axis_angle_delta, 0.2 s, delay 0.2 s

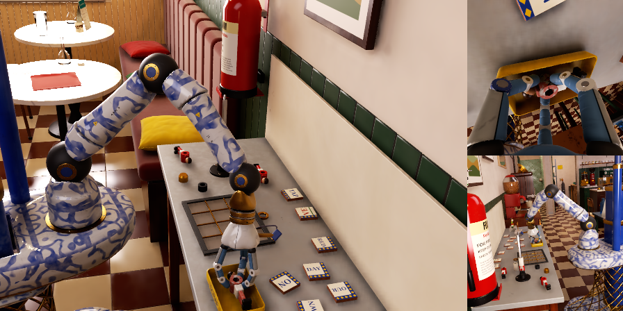R 339 -404 30, -19 -28 -94, -69 -64 34, 26, tips 0 -19 144, 17 8 145, -21 12 146. Base. Camera -140 -1165 841, 45 76 -46, 87 -49 4

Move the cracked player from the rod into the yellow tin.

position: 0.0 0.1 -0.4; rotation: -0.13 -0.65 0.75 0.1; gripper: 1.0; thumb: -0.1 0.1 0.0; index: -1.1 0.1 -0.5; middle: 1.6 -0.5 -0.7
base: 0.0 0.0 0.0
